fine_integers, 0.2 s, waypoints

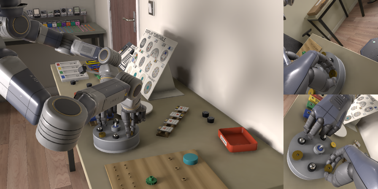R 462 -47 64, 0 -1 -100, 26 97 -1, 16, tips 16 31 124, 23 63 125, 6 61 124, -9 40 60, -20 39 54. L 380 58 64, 0 0 -100, 25 97 0, 15, tips 14 -33 124, 23 -63 125, 6 -61 125, -10 -40 59, -21 -40 54. Base. Camera 345 -1062 596, 15 92 -36, 99 -17 -2
46241,-4668,6363,-4126,-31129,135,1570,1589,3141,12399,2328,6296,12496,593,6125,12427,-950,4031,6005,-2037,3913,5438,38017,5831,6411,3972,31129,60,1488,1434,-3256,12375,2342,-6343,12539,574,-6145,12468,-956,-4016,5946,-2094,-4007,5368,0,0,0

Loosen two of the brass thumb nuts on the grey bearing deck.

46295,-4514,6409,2006,-31343,56,70,1584,4824,11800,2217,5499,12268,586,5584,12195,-959,4042,5853,-2039,3915,5277,37959,5835,6374,-2067,31334,63,53,1637,-4450,12028,2245,-5691,12339,577,-5795,12267,-961,-4070,5769,-2093,-4058,5171,4,-9,1
